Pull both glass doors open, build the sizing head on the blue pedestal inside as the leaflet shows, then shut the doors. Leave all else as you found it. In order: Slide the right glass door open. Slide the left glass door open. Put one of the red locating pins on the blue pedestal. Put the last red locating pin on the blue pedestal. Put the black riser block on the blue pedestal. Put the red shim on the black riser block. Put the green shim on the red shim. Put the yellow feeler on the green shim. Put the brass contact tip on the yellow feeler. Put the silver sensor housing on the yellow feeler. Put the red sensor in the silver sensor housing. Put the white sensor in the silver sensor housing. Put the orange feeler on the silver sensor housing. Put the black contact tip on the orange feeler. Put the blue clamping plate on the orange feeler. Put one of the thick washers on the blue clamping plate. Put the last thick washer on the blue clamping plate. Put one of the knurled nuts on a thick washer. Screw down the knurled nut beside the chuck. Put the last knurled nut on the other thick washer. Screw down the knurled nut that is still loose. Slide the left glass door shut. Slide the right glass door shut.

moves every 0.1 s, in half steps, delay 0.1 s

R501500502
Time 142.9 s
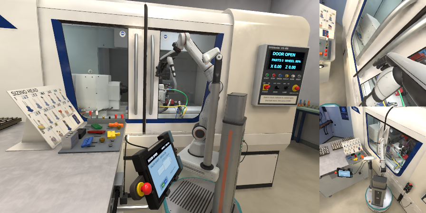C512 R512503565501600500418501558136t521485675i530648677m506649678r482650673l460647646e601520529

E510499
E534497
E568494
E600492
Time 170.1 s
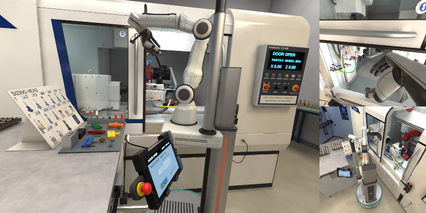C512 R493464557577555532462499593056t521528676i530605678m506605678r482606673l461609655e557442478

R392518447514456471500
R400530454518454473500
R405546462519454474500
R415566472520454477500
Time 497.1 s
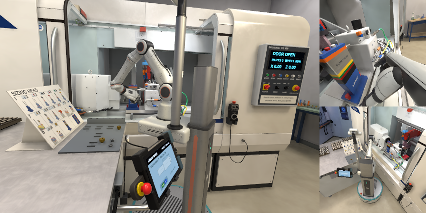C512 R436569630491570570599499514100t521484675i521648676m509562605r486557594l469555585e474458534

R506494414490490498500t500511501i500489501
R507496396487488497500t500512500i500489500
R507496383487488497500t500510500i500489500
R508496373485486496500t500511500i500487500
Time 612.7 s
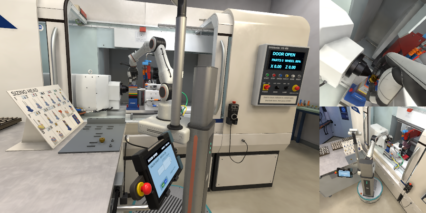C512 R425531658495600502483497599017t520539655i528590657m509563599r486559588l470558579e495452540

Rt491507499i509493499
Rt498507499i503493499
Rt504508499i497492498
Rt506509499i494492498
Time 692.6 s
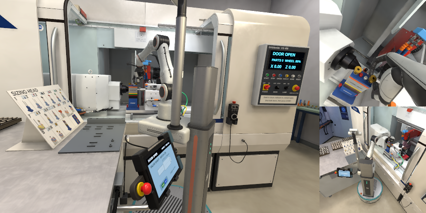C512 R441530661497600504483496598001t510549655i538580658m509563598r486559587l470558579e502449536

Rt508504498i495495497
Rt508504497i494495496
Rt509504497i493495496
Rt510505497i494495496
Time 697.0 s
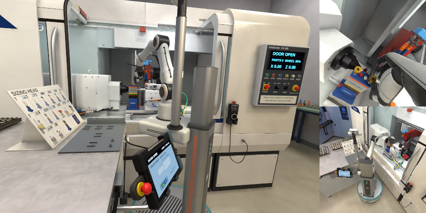C512 R441530661497600504483496598007t516545655i532584658m509563598r486559587l470558579e502449536

Rt509507497
Ri498493497
Rt502498500i499502500
Rt501495500i500504500
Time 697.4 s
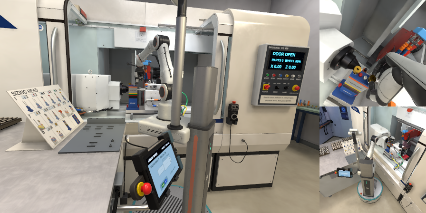C512 R442531661497600504483496598010t523543655i525585658m509563598r486559587l470558579e502449537

Rt499496500i502504500
Rt494498500i506501500
Rt488502500i511498500
Rt486506500i513494500
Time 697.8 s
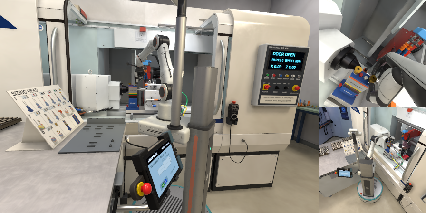C512 R441531661497600504483496598016t519539655i530589658m509563598r486559587l470558579e502449536

Rt490507499i509494499
Rt498507499i502493499
Rt504508499i496492498
Rt506509499i494491498
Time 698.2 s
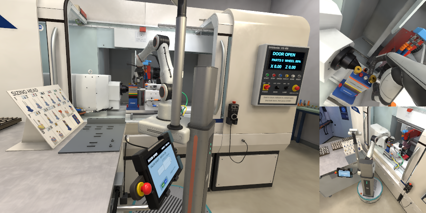C512 R441530661497600504483496598003t508547654i540581657m509563598r486559587l470558579e502449536

Rt506506499i495494498
Rt507505499
Rt508504498i496495496
Rt509504498i495495497
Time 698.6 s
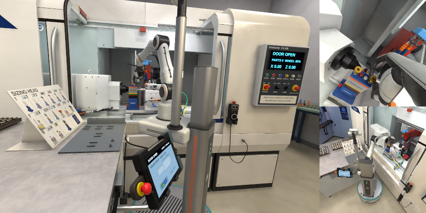C512 R441530661497600504483495598002t511548655i537581658m509563598r486559587l470558579e502449536

Rt509504497i494495496
Rt509504497i493495496
Rt510505497i494494496
Rt509506497i495494496
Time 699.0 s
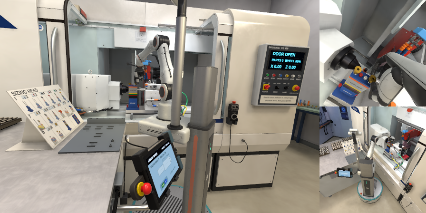C512 R441530661497600504483496598008t517544655i530584658m509563598r486559587l470558579e502449537

Rt508507497i498493497
Rt503499500i498501500
Rt501496500i500504500
Rt500496500i500504500
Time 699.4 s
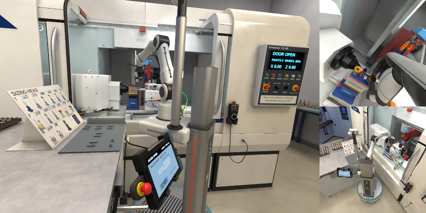C512 R441530661497600504483496598011t523542655i525586658m509563598r486559587l470558579e502449536

Rt496498500i504502500
Rt490501500i509499500
Rt486505500i513496500
Rt488506500i512494500
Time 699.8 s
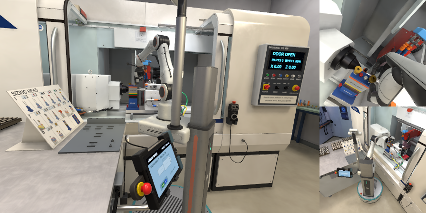C512 R441530661497600504483496598015t518539655i530589658m509563598r486559587l470558579e502449536

Rt495507500i505494499
Rt502508499i498492498
Rt506509498i495491497
Rt507506499i495493498
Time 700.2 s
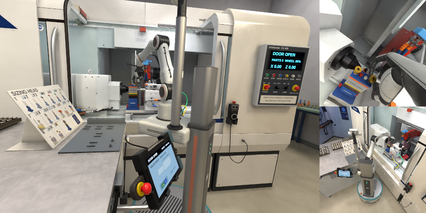C512 R441530661497600504483496598002t509548655i539581657m509563598r486559587l470558579e502449536

hold
Rt507504498i495495497
Rt508504497i495495496
Rt509504497i494495496
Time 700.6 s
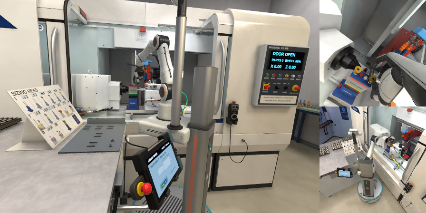C512 R441530661497600504483495598003t512547656i537581658m509563598r486559587l470558579e502449536

Rt509505497i494495496
Rt509505498i494495497
Rt509506497i495494497
Rt508507497i496493497
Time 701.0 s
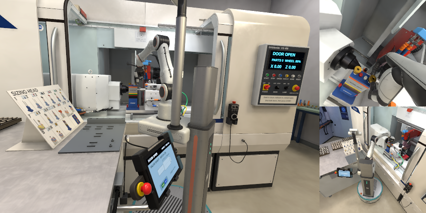C512 R441531661497600504483496598008t519544655i529585658m509563598r486559587l470558579e502449537

Rt504499500i497500500
Rt502497500i499503500
Rt501496499i500505499
Rt498497499i503503499
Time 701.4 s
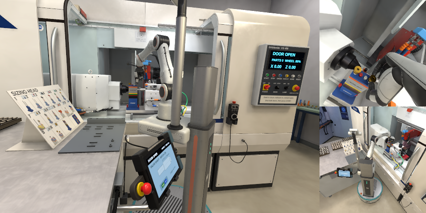C512 R441530661497600504483496598013t523541655i525587658m509563598r486559587l470558579e502449536

Rt492499500i507500500
Rt487503500i512496500
Rt486506500i512494500
Rt492507500i508494500
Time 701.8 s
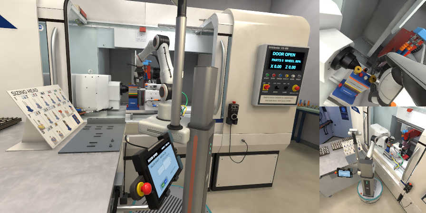C512 R441530661497600504483496598013t513541655i536587658m509563598r486559587l470558579e502449536

Rt499507500i501493499
Rt505509499i496492498
Rt506509498i494492497
Rt506506498
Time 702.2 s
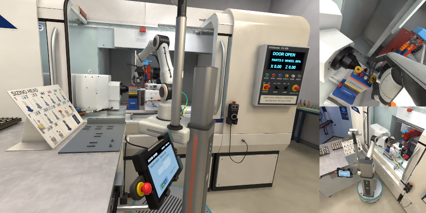C512 R441530661497600504483496598002t509548655i539580657m509563598r486559587l470558579e502449536

Rt507505498i496494497
Rt508504498i495495497
Rt509504498i494495497
Rt510504498i493495497
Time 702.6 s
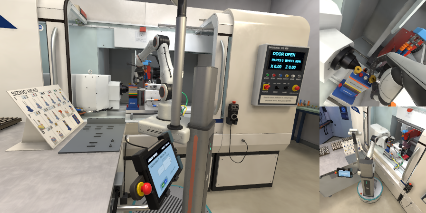C512 R441530661497600504483495598004t512547655i536582658m509563598r486559587l470558579e502449536

Rt510505497i494495496
Rt510506497i495494496
Rt508507497i496493497
Rt507507497
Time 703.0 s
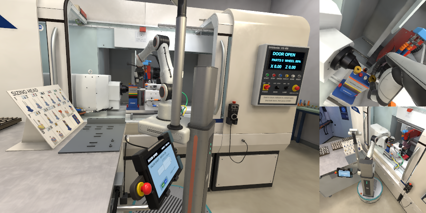C512 R441531661497600504483496598009t521544656i528585658m509563598r486559587l470558579e502449537

Rt502498499i498501499
Rt501496499i500504499
Rt499496499i501504499
R501498497t494498500i505502500
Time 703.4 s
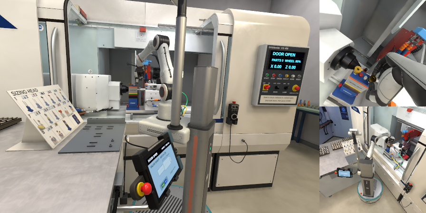C512 R441531661497600504483496598014t523540655i525588657m509563598r486559587l470558579e502449536

Rt489502500i510498500
Rt486505500i513495500
Rt490507500i510494500
Rt496507500i503494499
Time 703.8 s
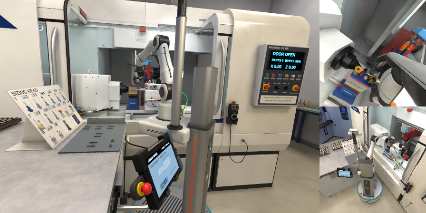C512 R441531661497600504483496598010t510543655i538586657m509563598r486559587l470558579e502449536

Rt503508499i498492498
Rt506509498i495491497
Rt507506499
Rt506505499i495494498
